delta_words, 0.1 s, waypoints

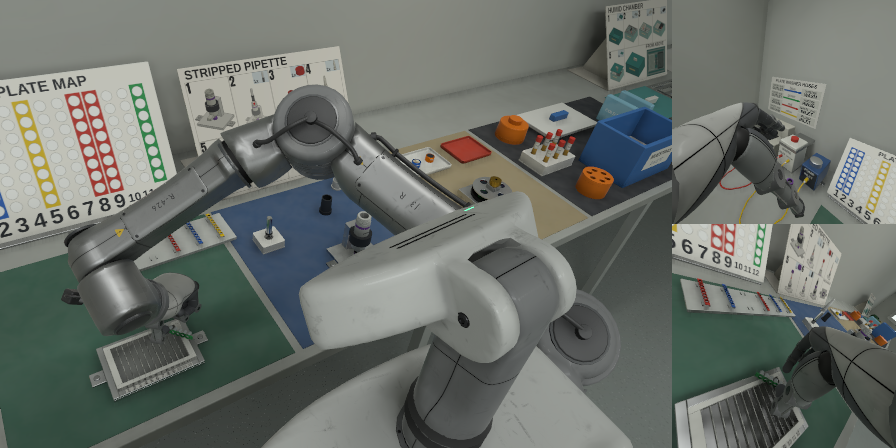R -202 728 553, 0 100 5, 31 -5 95, 10, tips 17 32 122, 18 70 124, 7 47 80, -11 43 71. L -422 374 372, -28 62 73, 95 31 9, 104, tips 9 10 133, 25 -112 135, 6 -113 135, -11 -113 131. Base. Camera 765, 7 65 76, 99 -11 0

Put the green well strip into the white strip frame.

R up 11 tipaway 0 open 1t500500500i500500500m500500500r500500501 L right 0 tipaway 0
